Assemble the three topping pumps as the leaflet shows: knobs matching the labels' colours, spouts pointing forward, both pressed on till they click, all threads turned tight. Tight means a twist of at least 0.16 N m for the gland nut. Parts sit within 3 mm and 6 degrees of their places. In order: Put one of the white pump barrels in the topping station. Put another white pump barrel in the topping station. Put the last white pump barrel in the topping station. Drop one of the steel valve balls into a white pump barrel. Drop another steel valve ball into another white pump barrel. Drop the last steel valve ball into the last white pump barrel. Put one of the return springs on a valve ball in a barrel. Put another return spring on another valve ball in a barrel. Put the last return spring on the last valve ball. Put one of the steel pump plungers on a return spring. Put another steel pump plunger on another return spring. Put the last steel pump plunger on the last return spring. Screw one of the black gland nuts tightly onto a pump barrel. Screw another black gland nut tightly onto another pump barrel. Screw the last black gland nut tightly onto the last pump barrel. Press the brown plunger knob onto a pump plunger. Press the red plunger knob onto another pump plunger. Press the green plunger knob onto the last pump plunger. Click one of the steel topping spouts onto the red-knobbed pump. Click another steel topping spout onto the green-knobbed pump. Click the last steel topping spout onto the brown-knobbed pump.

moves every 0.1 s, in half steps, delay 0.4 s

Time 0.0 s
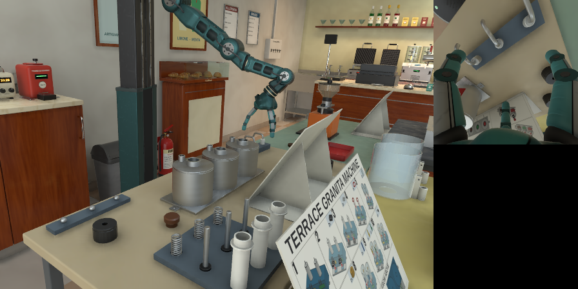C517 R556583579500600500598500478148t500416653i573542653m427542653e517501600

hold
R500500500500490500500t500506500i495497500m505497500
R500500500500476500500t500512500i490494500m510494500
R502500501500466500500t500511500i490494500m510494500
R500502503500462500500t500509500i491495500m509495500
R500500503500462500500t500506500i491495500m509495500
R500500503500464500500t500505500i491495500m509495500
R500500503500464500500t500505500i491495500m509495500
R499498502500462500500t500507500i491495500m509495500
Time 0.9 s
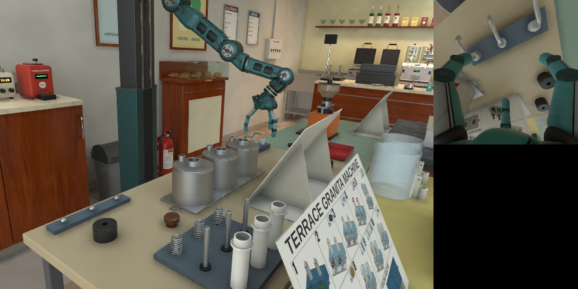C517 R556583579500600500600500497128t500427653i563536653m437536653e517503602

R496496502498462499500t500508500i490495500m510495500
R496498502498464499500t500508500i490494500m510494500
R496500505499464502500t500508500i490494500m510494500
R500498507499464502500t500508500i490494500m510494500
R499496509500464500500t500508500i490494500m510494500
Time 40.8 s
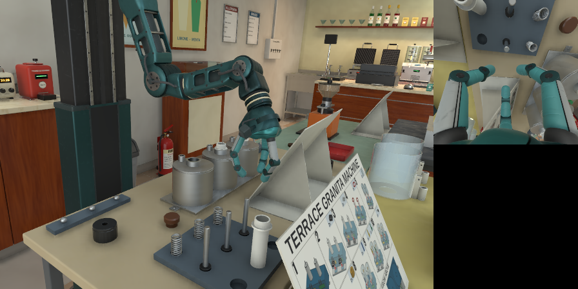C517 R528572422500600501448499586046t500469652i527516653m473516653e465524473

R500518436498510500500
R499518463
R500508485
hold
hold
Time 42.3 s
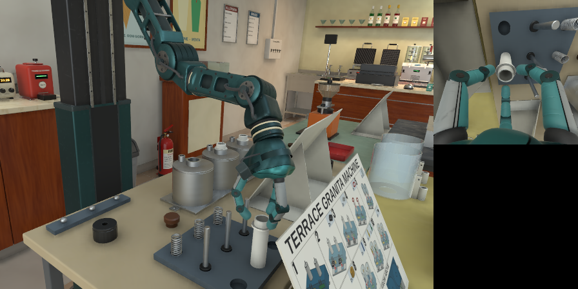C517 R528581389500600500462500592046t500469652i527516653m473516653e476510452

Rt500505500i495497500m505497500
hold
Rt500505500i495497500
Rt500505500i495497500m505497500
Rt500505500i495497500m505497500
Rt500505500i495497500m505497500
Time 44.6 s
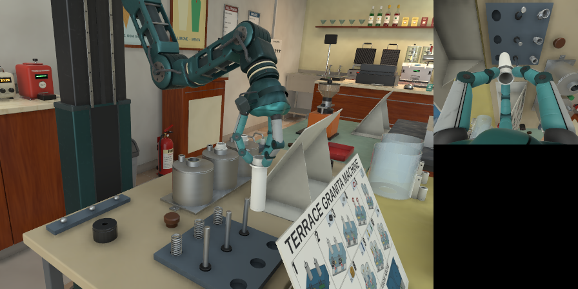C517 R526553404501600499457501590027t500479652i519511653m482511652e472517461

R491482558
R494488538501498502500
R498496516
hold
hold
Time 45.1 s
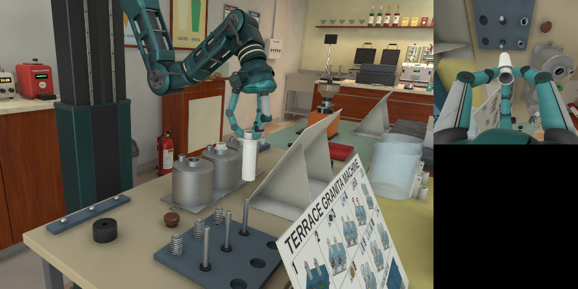C517 R523546426501600499453501588026t500479652i519511653m482511652e467523472

R500500500
B496500501
B484500502
B469500504
B456500507
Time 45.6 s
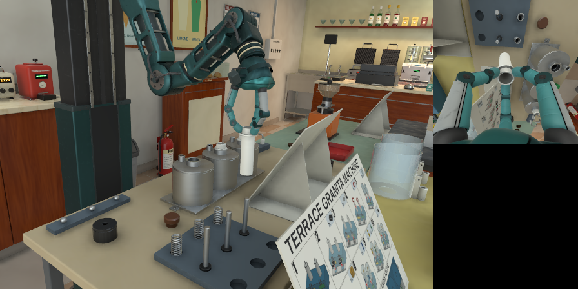C517 R522545429500600500453500588026t500479652i519511653m482511652e467524474

B447500508
B445500508
B451500508
B462500507
B477500504
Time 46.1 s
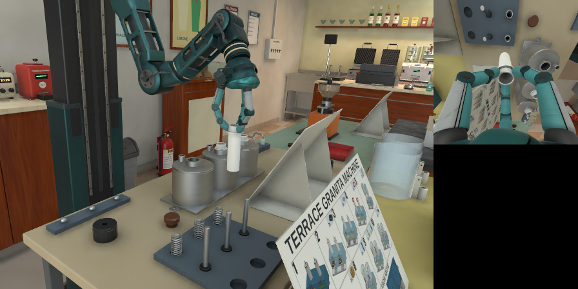C517 R512546439499600500451500587026t500479652i519511653m482511652e457524481

hold
hold
hold
hold
hold
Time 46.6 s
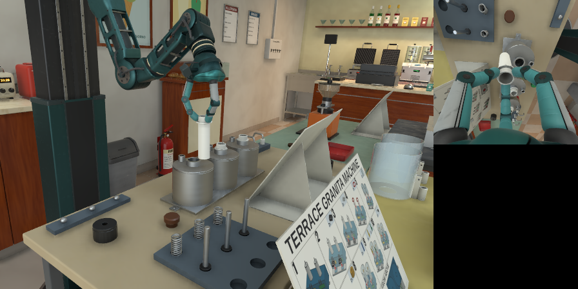C517 R495545453500600500449501586026t500479652i519511653m482511652e439524494

hold
hold
hold
hold
hold
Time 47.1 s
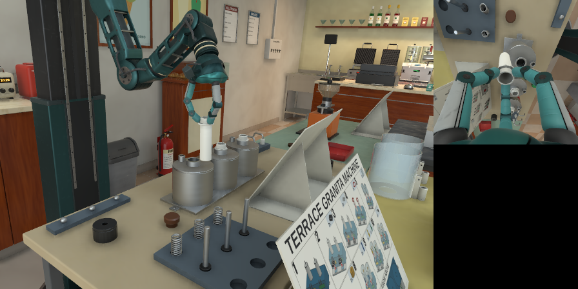C517 R496545452500600500449500586026t500479652i519511653m482511652e439524494

R484494527500498500500m516492492
R466490553500496500500
R460498565500496500500
R464510560500496500500
R477520537
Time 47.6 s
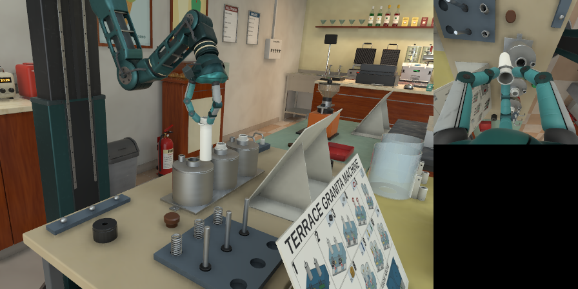C517 R496545452500600500449500586026t500479652i519511653m482511652e439524494

R492524512
R500516500m516492492
Rm516492492
Rm516492492
Ri482490490m516492492
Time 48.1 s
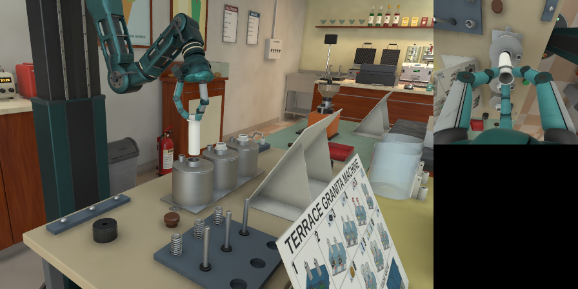C517 R487547466500600499447501585026t500479652i519511653m482511652e429528502

Rm516492492
R499502502m516492492
R499504502m516492492
R499506504m516492492
R497504503m516492492
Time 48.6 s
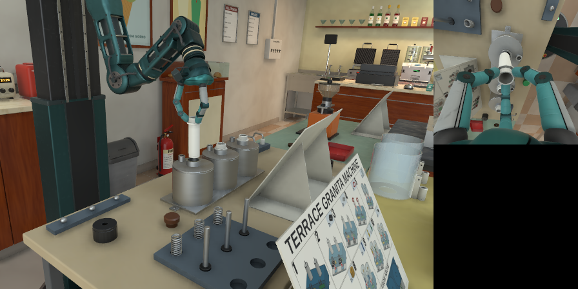C517 R487548466500600500447500585026t500479652i519511652m482511652e428528503

R498506501m516492492
R500508500m516492492
R500508500m516492492
R500508500m516492492
R500508500m516492492
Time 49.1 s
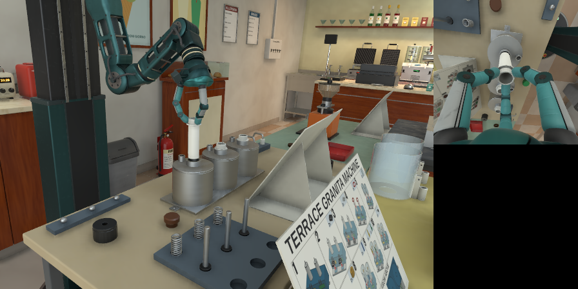C517 R487550466500600500447500585026t500479652i519511652m482511652e427529503

R500508500m516492492
Rm516492492
Rm516492492
Rm516492492
Rm516493492
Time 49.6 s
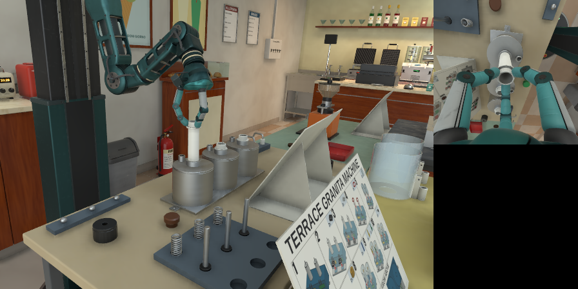C517 R487552466500600500447500585026t500479652i519511652m482511652e426529504

R500504500m516493492
R500528500m516493492
R502554499m516493492
R502568499m516493492
R501570498m516493493
R501568498m516493493
R502564499m516493493
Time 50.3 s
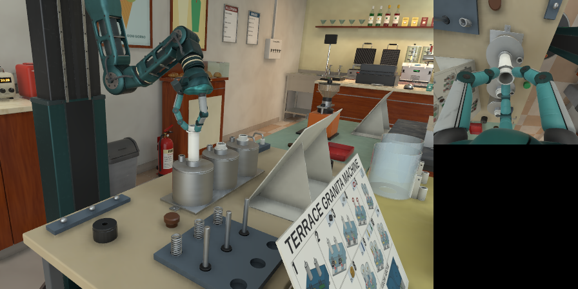C517 R487556466500600500447500585026t500479652i519511652m482511652e425529504

R502544499m516492492
R501522498m516492492
Rm516492492
R500502500m516492492
Rm516492493
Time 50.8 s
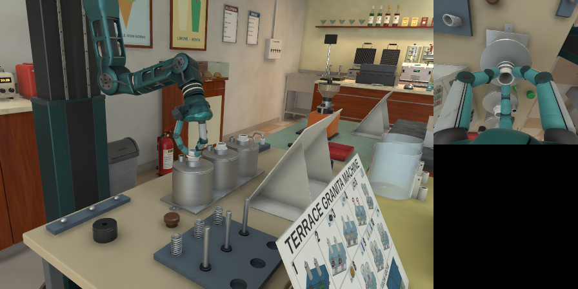C517 R488574466499600500447500585026t500479652i518511652m481511652e420530506

Rm516492493
Rt500511495i483490491m516493493
Rt500502500i492495497m507498498
Rt500479506i514508505m484510505
Rt500460506i540523504m463522505
Rt500446501i546527502m458524503
Rt500459496i534520498m459524495
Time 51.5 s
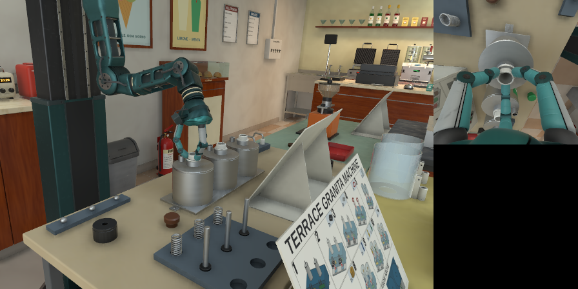C517 R488576466500600500447500585026t500479652i518511652m481511652e419530507

Rt500475494i524514494
Rt500489497
Rt500496498
Rt500498500
Rt500499499
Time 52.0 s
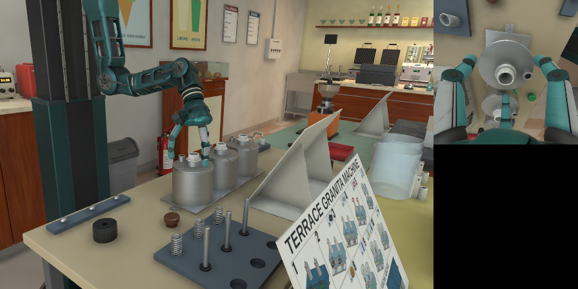C517 R488576466500600500447500585124t500427656i560535657m441534657e419530507

hold
R500496500t500505500i497498500m503498500
R500478500t500511500i492496500m508495500
R494462500t500512500i489494500m511494500
R463472498500506500500t500510500i490494500m511494500
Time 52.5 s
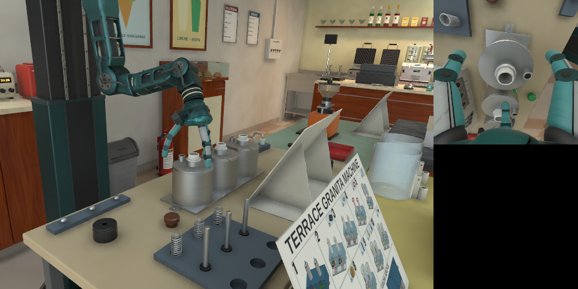C517 R488576466500600500447500585148t500416653i573542652m428542652e419530507

R426494497500514500500t500506500i490494500m510494500
R406514495500518500500t500505500i490494500m511494500
R402528492500518500500t500505500i490494500m511494500
R404536486500518500500t500506500i490494500m511494500
R405538483500518500500t500507500i490494500m511494500
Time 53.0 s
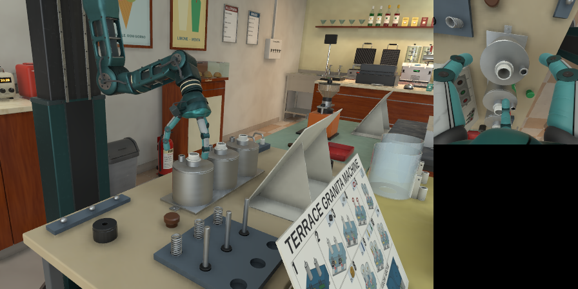C517 R485571466500600500448500585127t500428653i562536653m438536652e417530507

R408540479499518502500t500508500i490494500m511494500
R410544474499518502500t500509500i490494498m511494496
R417550471499518502500t500509500i490494493m510494491
R422558469499518502500t500509500i490494489m510494487
R434566468498518501500t500509500i489494486m508495488
